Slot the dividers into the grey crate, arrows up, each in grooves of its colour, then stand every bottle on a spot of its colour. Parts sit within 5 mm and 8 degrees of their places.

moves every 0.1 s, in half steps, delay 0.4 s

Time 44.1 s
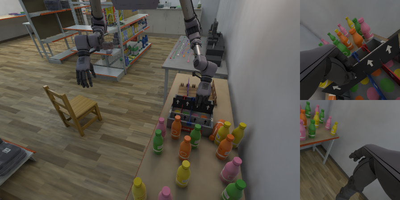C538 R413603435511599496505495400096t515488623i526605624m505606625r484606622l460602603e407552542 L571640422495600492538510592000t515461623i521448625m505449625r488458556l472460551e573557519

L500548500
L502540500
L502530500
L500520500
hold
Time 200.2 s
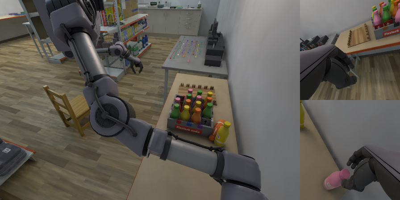C538 R568629281500600500598500519039t515520625i523574625m505574625r489540566l473538559e478559314 L472628509507599490402505483020t515471624i522436625m505435625r489459566l473462560e366577492

Rt500500499i500495500m500495500
Rt501508498i500497499m500498499
Rt502521493i499492497m500493496r500500498l500500498
Rt503533488i499487496m500488495r500500497
Rt504532487i499485495m500486494l500500497
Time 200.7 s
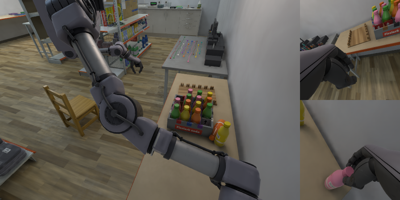C538 R568634281500600500598500519025t515527625i522567626m505566625r489540566l473538559e482559318 L472628509507599490402505483020t515471624i522436625m505435625r489459566l473462560e366577492

Ri499484495m500485494r500500497
R500490500r500500497l500500498
R502474502t504530488l500500498
R503442510r500501497l500500498
R505414522
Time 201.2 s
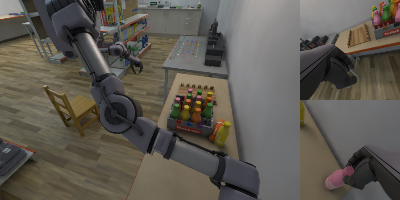C538 R568634281500600500598500519021t515530624i522566625m505566625r489540563l473538557e482559318 L472628509507599490402505483020t515471624i522436625m505435625r489459566l473462560e366577492

R505400550r500501497l500501498
R509404578
R510418606
R511436620r500501499l500501499
R513454625
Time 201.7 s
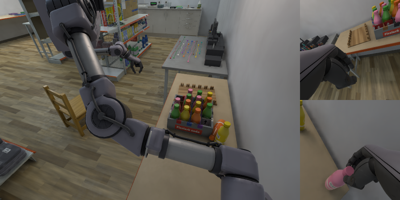C538 R568623284500600500598500519021t515530624i522566625m505566625r488541559l473538554e474558311 L472628509507599490402505483020t515471624i522436625m505435625r489459566l473462560e366577492

R514466629
R514476631l500501499
R514484629
R514490631
R514494633
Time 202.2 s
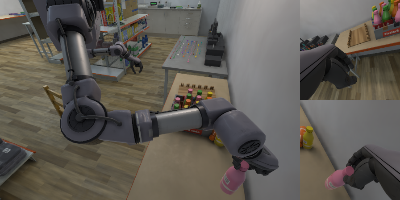C538 R571604310500600499598500519021t515530624i522566625m505566625r488542556l472539552e466556307 L472628509507599490402505483020t515471624i522436625m505435625r489459566l473462560e366577492

R514498633
R514498635
R514500633
R514500631
R514504631
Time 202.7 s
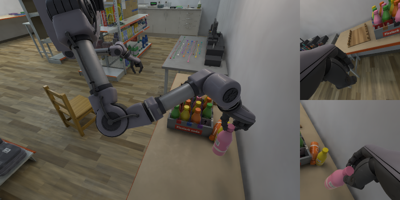C538 R574601344500600500598500519021t515530624i522566625m505566625r488542556l472540551e473576331 L472628509507599491402505483020t515471624i522436625m505435625r489459566l473462560e366577492

R511506626
R508510600
R506512566
R506508532
R503504510
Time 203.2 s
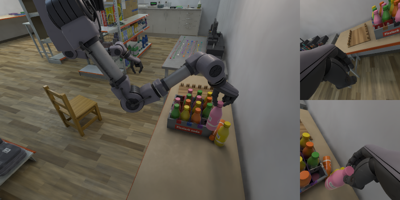C538 R578601379500600500598500519021t515530624i522566625m505566625r488542556l472540551e481586371 L472628509507599491402505483020t515471624i522436625m505435625r489459566l473462560e366577492

hold
hold
R498516498498500496500
R498536498496500494500
R496566500496500498500
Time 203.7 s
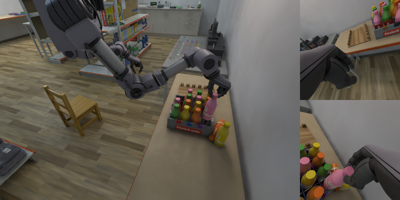C538 R579604395500600500598500519021t515530624i522566625m505566625r488542556l472540551e481585388 L472628509507599490402505483020t515471624i522436625m505435625r489459566l473462560e366577492

R500584500
R500596500
R500596500
R500570500
R500544500
